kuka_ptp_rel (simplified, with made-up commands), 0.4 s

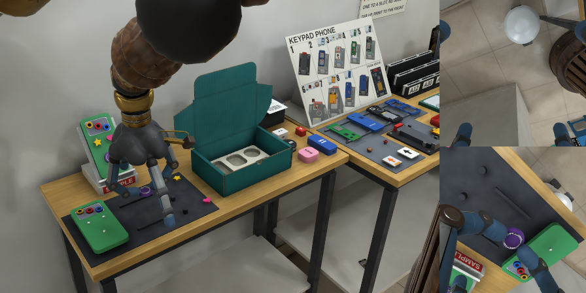R joints -68 62 123 94 124 63 74, 552 -112 943, 1 0 -100, 45 89 0, 25, tips 0 -23 163, 121 0 174, 0 22 163, -122 0 174. L joints 43 53 -80 85 52 -95 127, 729 243 1123, 0 0 -100, 0 -100 0, 195, tips 0 110 179, 110 0 179, 0 -110 179, -110 0 179. Torso joints 684. Camera 3 489 1552, 43 -73 -52, -86 -50 0

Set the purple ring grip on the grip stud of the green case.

R: PTP_REL {A1 0.77, A2 -0.49, A3 -1.48, A4 -13.45, A5 -6.52, A6 -5.32, A7 13.29}
R: GRIP(10.0)
L: PTP_REL {A1 0.01, A2 0.00, A3 -0.01, A4 0.12, A5 -0.01, A6 -0.06, A7 0.09}
